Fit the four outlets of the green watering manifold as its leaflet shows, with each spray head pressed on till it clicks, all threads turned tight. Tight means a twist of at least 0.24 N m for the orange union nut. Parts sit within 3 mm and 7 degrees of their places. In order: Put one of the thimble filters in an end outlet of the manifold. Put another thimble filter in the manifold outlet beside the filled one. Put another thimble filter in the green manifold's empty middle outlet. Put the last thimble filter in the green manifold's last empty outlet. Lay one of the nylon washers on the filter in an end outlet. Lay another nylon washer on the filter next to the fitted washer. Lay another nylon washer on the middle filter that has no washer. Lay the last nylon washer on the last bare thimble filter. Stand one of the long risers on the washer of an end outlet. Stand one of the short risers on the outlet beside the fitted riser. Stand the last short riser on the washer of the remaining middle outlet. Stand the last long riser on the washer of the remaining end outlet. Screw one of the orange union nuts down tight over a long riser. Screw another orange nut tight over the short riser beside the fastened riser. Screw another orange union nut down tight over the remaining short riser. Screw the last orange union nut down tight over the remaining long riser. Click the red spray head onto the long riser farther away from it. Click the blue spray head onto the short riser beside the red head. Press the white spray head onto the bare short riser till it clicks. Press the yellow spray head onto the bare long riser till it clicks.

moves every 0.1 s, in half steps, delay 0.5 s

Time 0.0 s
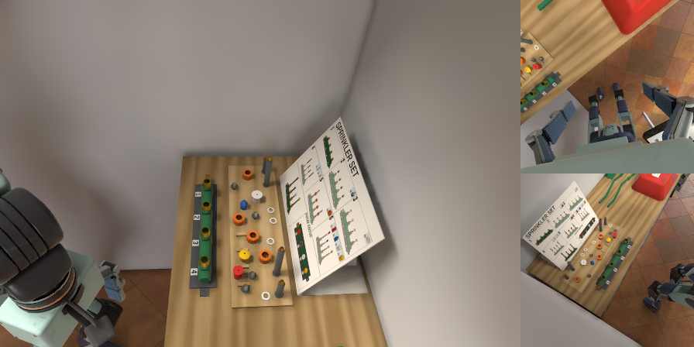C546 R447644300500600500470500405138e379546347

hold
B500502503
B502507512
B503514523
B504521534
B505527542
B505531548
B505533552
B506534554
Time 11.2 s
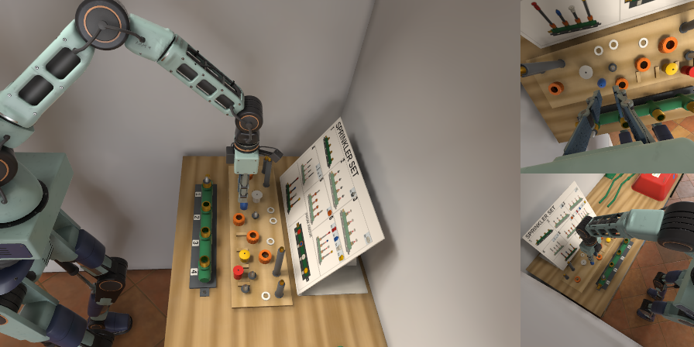C546 R504703425498600500508500400028e434581421

hold
hold
hold
R499512503
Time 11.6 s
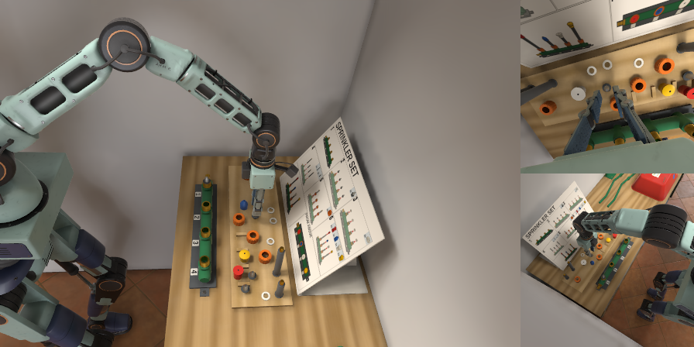C546 R513709420498600500508500400028e442589419

R498526505
R500528504
R501520502
R500512500
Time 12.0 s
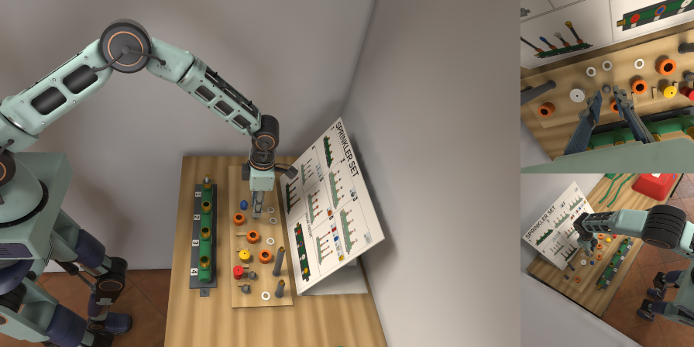C546 R513711420499600500508500400028e442590419

R500508500
hold
hold
R499498498500500500472
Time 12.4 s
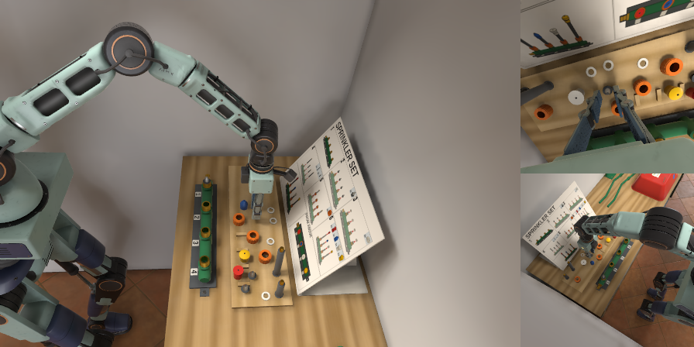C546 R513715421499600500508500400028e443592420

hold
R500500500
hold
hold
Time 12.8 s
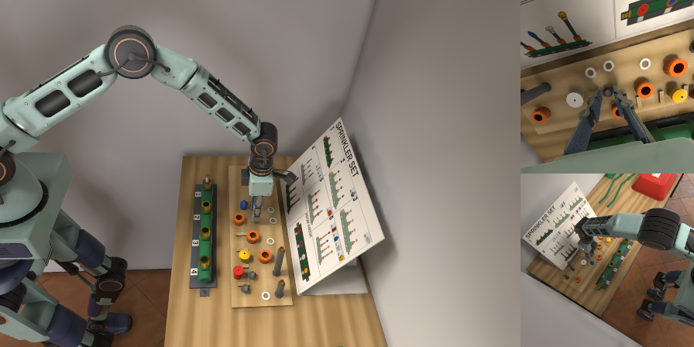C546 R513717421499600500508500400028e444593420

hold
hold
hold
R500482500
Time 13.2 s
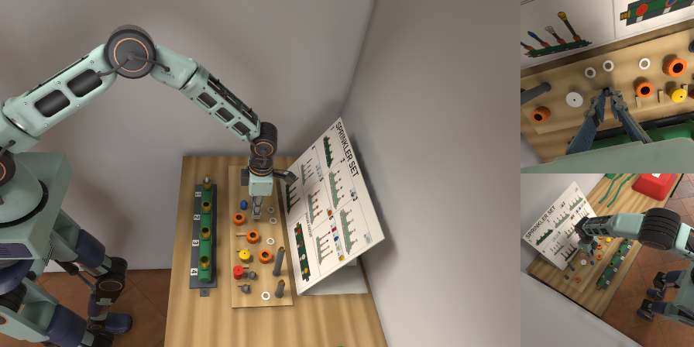C546 R513716421499600500508500400011e444593420

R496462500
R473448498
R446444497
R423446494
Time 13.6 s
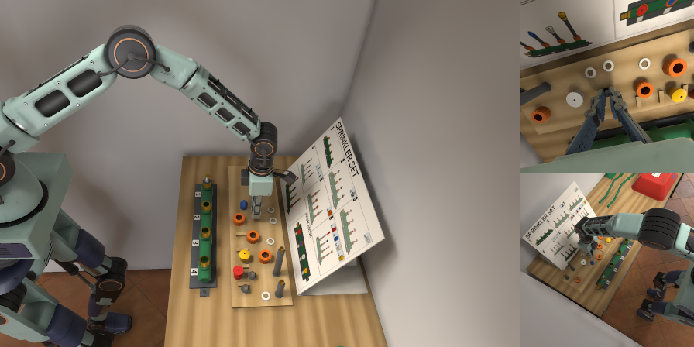C546 R513716421499600500508500400011e444593420

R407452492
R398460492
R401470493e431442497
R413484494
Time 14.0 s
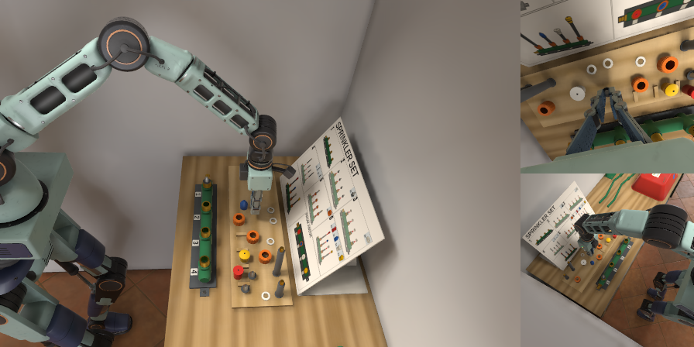C546 R510710421499600500508500400011e440587419

R431496497
R462506497
R484512498
R498512501
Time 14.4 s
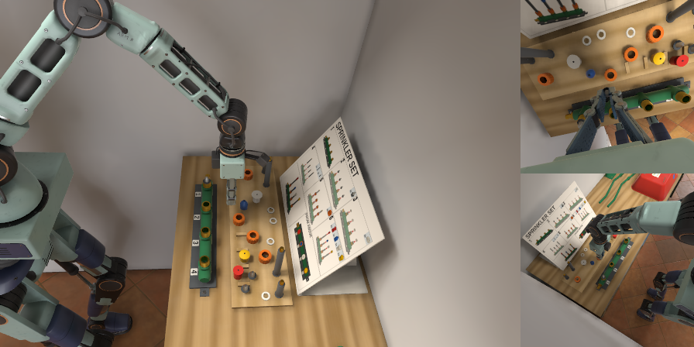C546 R491699420500600501508500400011e426570417

R500508500
hold
hold
hold
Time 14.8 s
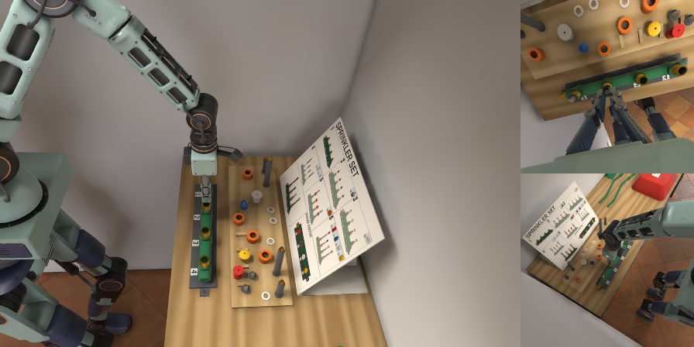C546 R476697419500600500508500400011e416563417

R501510502
R501518502
R500518500
R500514500
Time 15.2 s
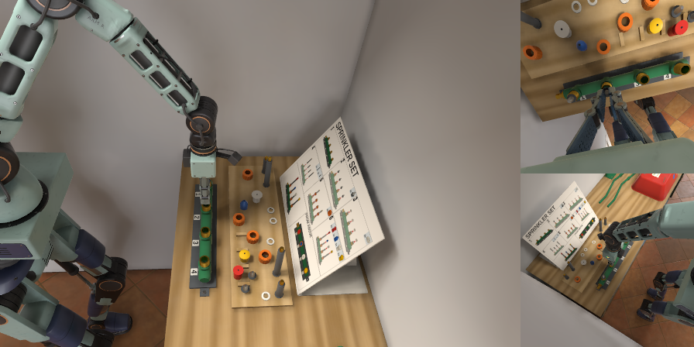C546 R476699418499600500508500400011e417564417

R500510500
hold
hold
R500502500500500500517
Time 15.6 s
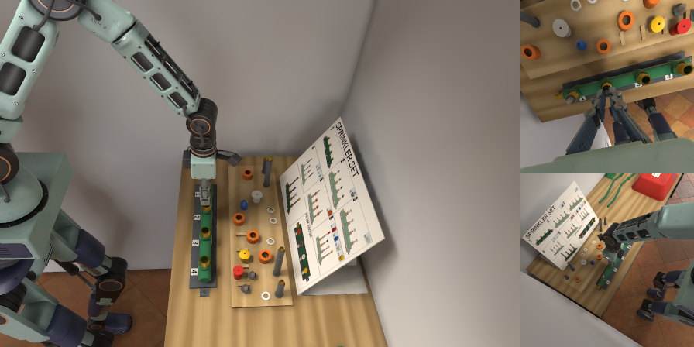C546 R476701419499600500508500400011e419565418

R500498500
R500484500
R502468495
R515468478
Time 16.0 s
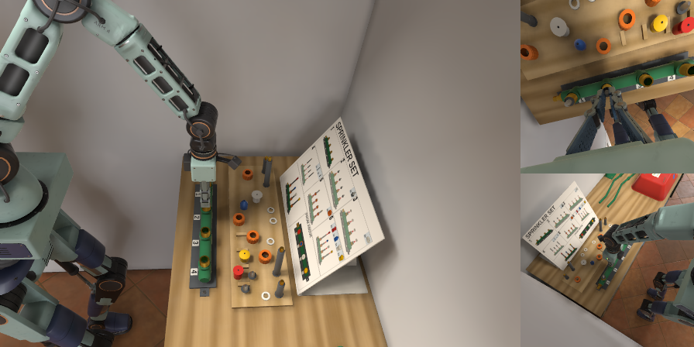C546 R476703419499600500508500400011e420566418

R531478461500498500500
R547492438500496500500
R559502420500494500500
R563510414500494500500
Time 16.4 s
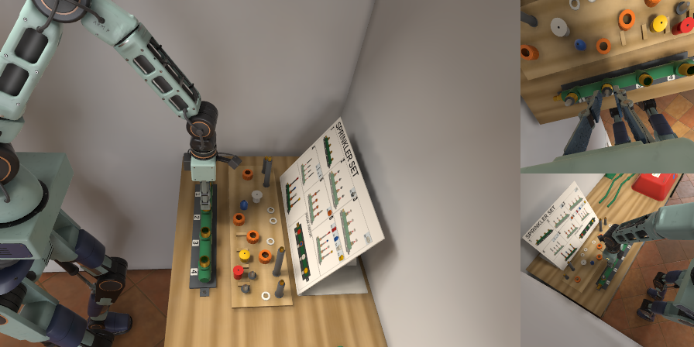C546 R476702419499600500507500400028e419565418

R563516414500496500500
R564520416499496498500
R564524416499494498500e554540468
R562528417499494498500
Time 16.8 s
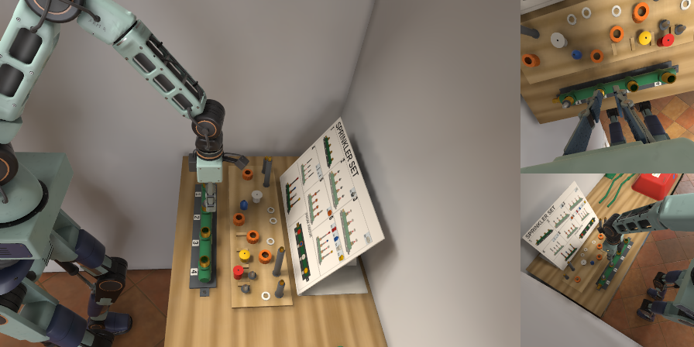C546 R482697411499600500509500400028e421564413

R558530418499496498500
R549530431499496498500
R537528449499496498500
R521524473
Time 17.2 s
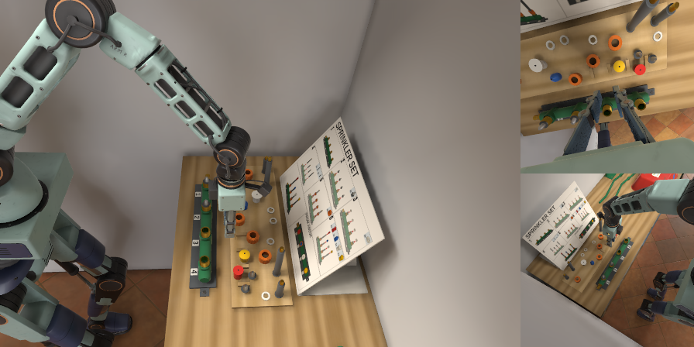C546 R496700392499600500513500401028e432571404

R509518492
R502510499
R500506500
hold
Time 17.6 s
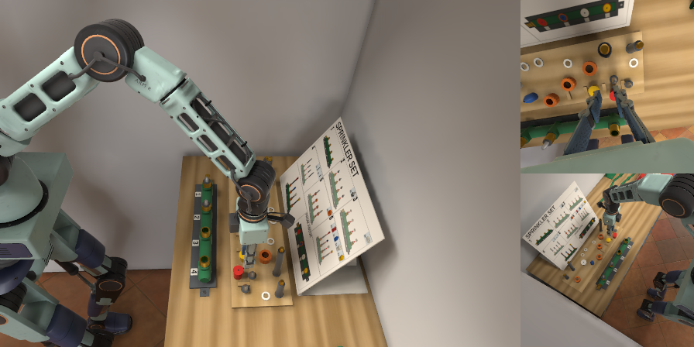C546 R508706374499600500517500401028e444581396

hold
hold
R498512501
R499526503
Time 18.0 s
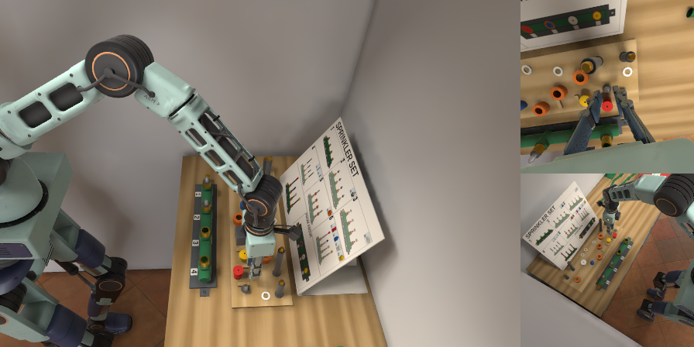C546 R511710371499600500518500402028e447585394

R501528502
R501520502
R498512501
R500506500
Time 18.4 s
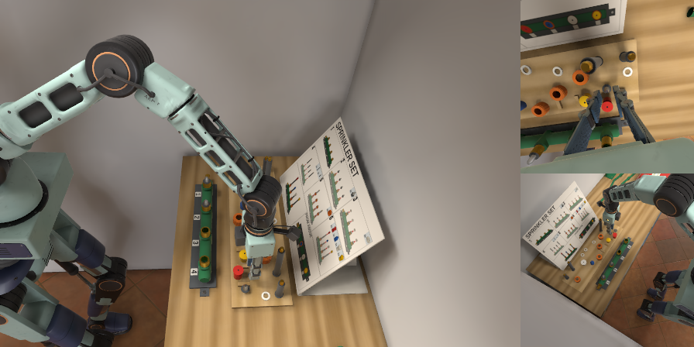C546 R511711371500600500518500402028e447585394

hold
hold
R500500500500500500472
hold
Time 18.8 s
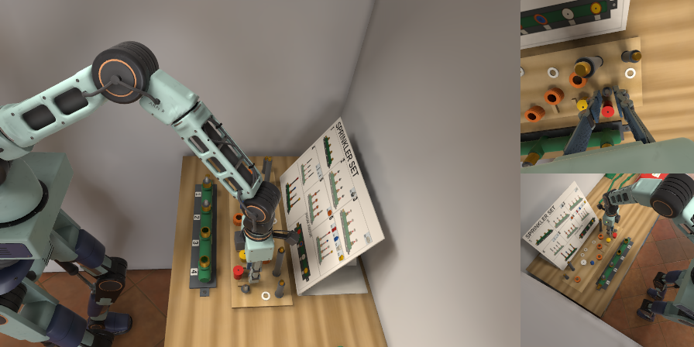C546 R511716371499600500518500402028e449588394

hold
hold
hold
hold
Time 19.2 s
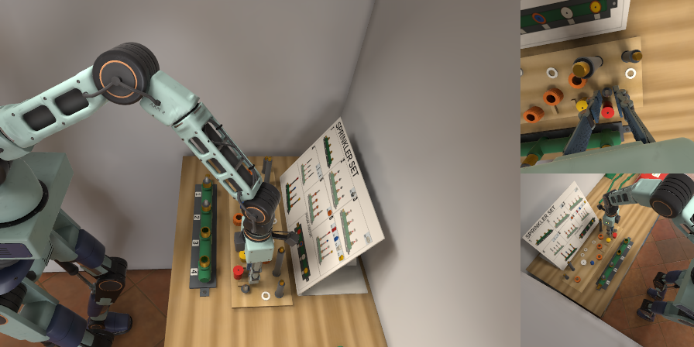C546 R511716371499600500518500402028e449589393

hold
hold
R500480500
R498460501
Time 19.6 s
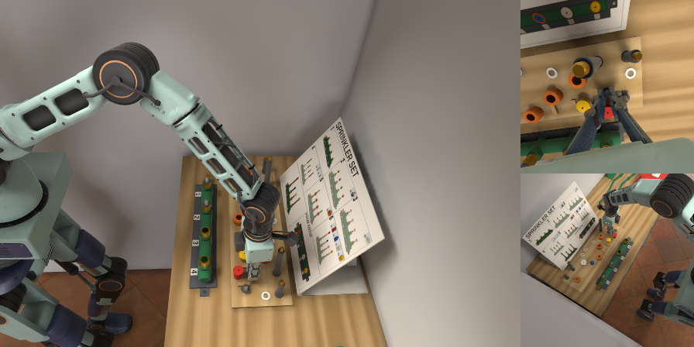C546 R511716371499600500518500402011e449589393

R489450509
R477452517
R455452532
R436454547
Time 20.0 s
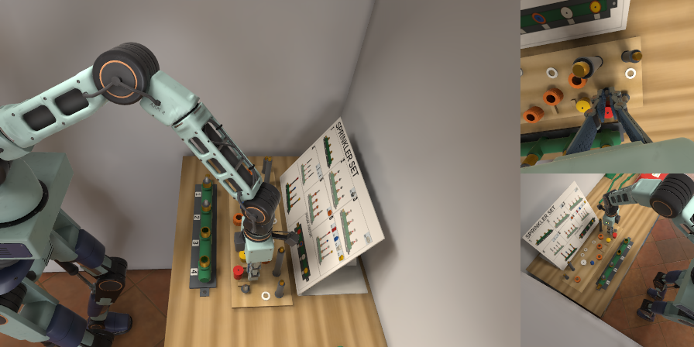C546 R511715371500600500518500402010e448588393

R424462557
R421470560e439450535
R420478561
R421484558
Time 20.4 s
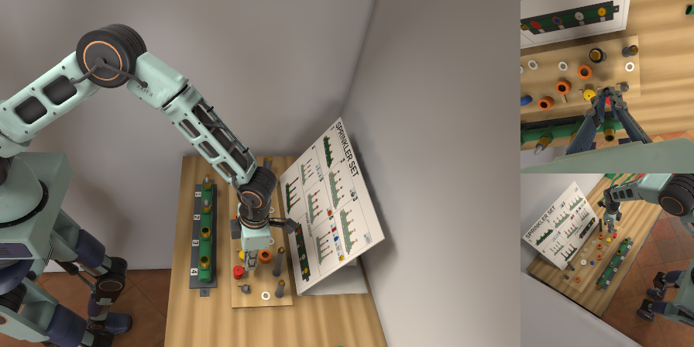C546 R506704375500600500518500402012e441578396

R436494547
R452504536
R474512520
R492514506
